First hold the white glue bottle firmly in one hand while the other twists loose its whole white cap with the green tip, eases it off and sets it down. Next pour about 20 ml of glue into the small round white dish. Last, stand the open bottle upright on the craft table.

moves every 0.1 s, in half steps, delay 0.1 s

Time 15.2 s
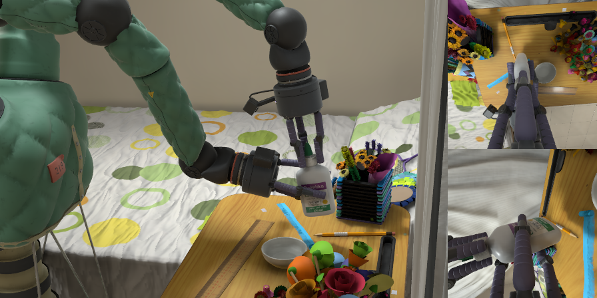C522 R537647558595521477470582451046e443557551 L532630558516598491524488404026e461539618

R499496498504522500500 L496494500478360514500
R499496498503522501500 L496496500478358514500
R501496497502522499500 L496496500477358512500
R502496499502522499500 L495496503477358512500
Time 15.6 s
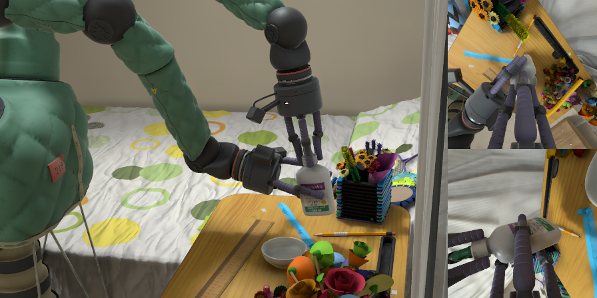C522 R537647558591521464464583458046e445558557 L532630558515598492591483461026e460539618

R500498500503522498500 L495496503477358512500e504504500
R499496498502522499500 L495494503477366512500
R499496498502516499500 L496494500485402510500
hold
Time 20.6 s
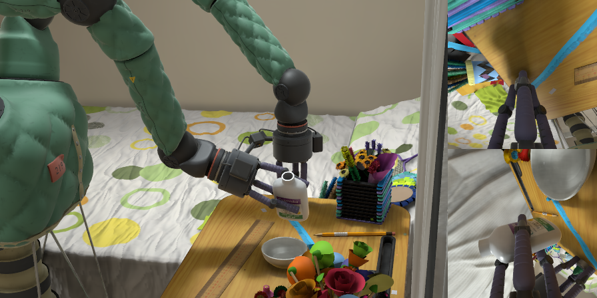C522 R525649555591538482461592499046e439547544 L527670600500600500473500404026e471553638

hold
R497496499
hold
hold
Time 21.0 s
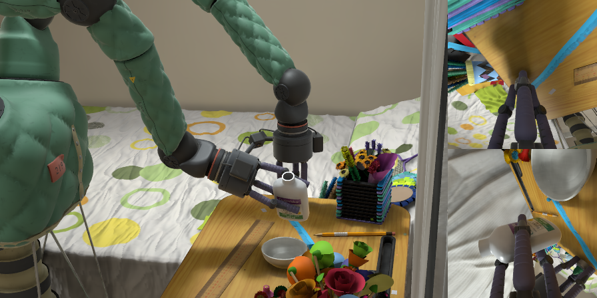C522 R525649555591538482461592499046e439547543 L528670600500600500473500404026e471553638

hold
L497502499
L497506499
L498508501
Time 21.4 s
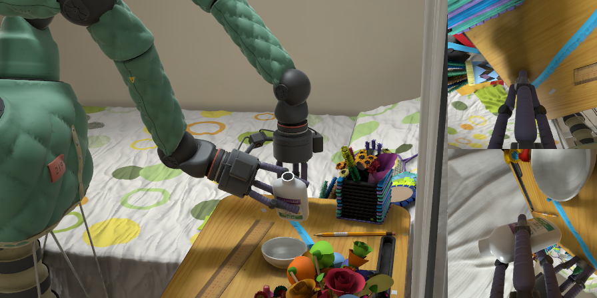C522 R525649555591538482461592499046e439547543 L527670600500600500473500404026e471553637

L498508501
L498508501
L498508501
L498496501
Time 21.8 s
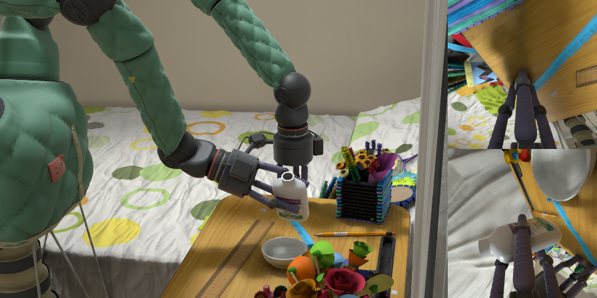C522 R525649555591538482461592499046e439547543 L528671600500600500473500404026e471554637

hold
hold
hold
L496496500
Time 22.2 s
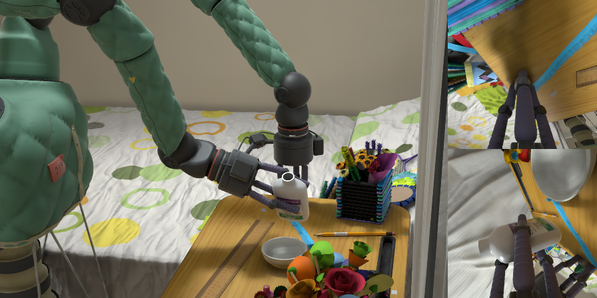C522 R525649555591538482461592499046e439547543 L528671600500600500473500404026e471554637

hold
L497496499500500500518
hold
hold
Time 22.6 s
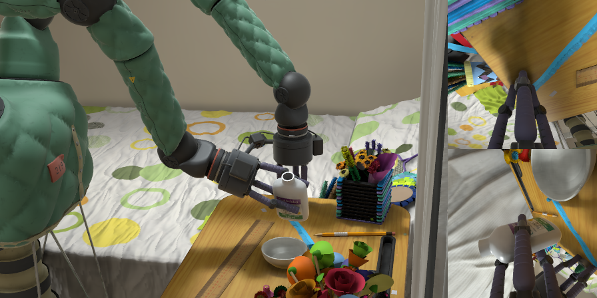C522 R525649555591538482461592499046e439547543 L528671600500600500473500404026e471554637

hold
hold
hold
hold
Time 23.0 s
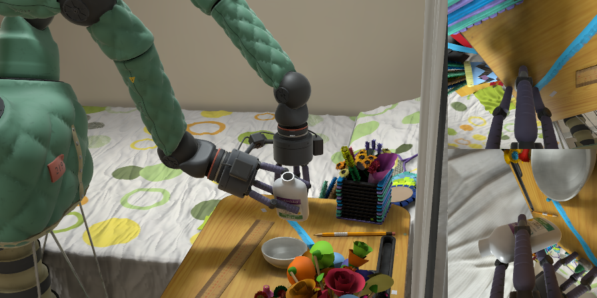C522 R525649555591538482461592499046e439547543 L528671600500600500473500404044e471554637

hold
hold
hold
R505506504529512493500 L497472502
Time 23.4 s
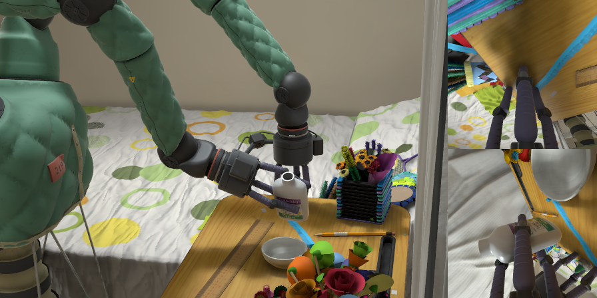C522 R525649555591538482461592499046e439547543 L528671600500600500473500404044e471554637

R509518506561524487500 L495446503
R513530506585534484500 L491416508
R513538501595538482500 L479402518
R513542494597540481500 L457402537
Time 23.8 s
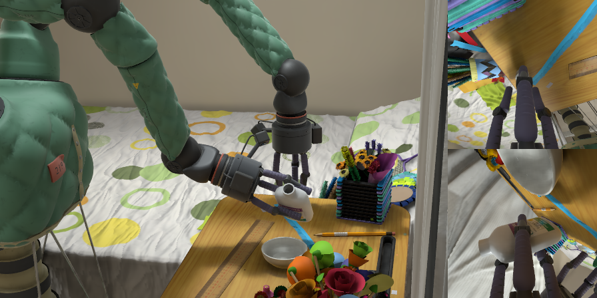C522 R527653556591538482469589533046e440550544 L527663600500600500473500404044e470548639

R512542490595540482500 L434408556
R509526485591538482500 L418414569500500500500
R508508483587536484500 L414420574
R506490480580532484500 L425432565
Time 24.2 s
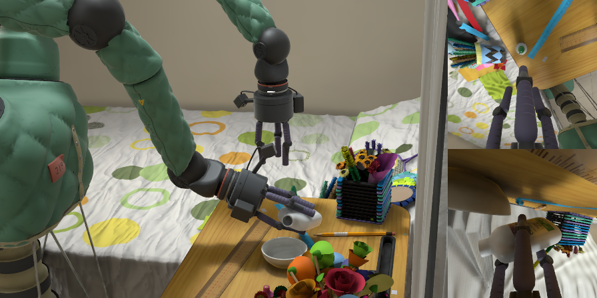C522 R529659554591537482491560579046e441557544 L517648609501600500473500404044e464531647

R503484479572530487500 L441448552
R503478479562526489500 L463468531
R503478482553522490500
R503480486540516491500
